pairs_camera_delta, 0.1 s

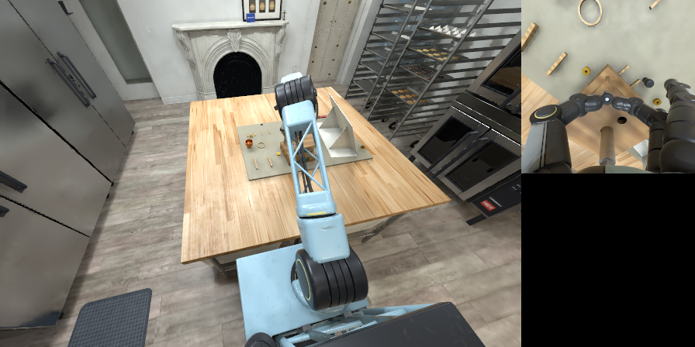R 173 -285 1154, -1 64 77, 54 -65 54, 13, tips 0 -20 158, 30 101 173, 0 16 159, -30 100 174. Base. Camera 1793, 0 -64 -77

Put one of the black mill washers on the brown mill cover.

position x=+0 y=+1 z=+2 grip=-13 thumb thumb_x=+0 thumb_y=+3 thumb_z=-1 index index_x=+0 index_y=+0 index_z=+0 middle middle_x=+0 middle_y=-3 middle_z=-1 ring ring_x=+0 ring_y=+0 ring_z=+0 | base forward=+0 left=+0 turn_left=+0.0
